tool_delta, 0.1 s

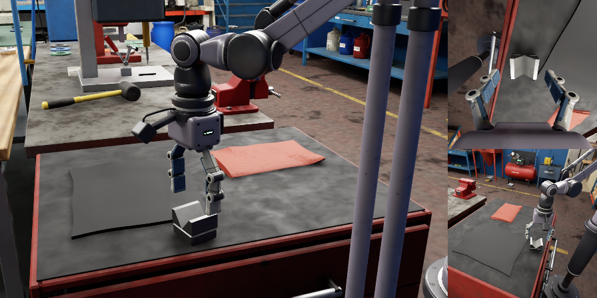R -46 339 698, 0 100 1, -60 -1 80, 88. Camera 411, 0 34 94, 100 0 0

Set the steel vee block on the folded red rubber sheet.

R499501503500500500500
